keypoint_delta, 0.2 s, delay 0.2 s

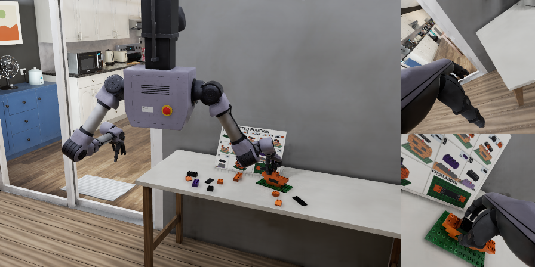R 431 846 1997, -1 100 0, 63 0 78, 45, tips 15 17 124, 23 77 126, 5 77 125, -11 40 65, -27 38 59. L -456 782 2015, 0 100 0, -18 0 -98, 96, tips 15 12 123, 26 -105 124, 5 -106 125, -16 -106 122, -40 -102 103. Base. Camera 929, 1 30 95, 100 -2 0

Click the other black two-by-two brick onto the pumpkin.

R498485500498500495501500504t500500500i500500500m500499500r500500500l500500501 Lt500500500 B500500500
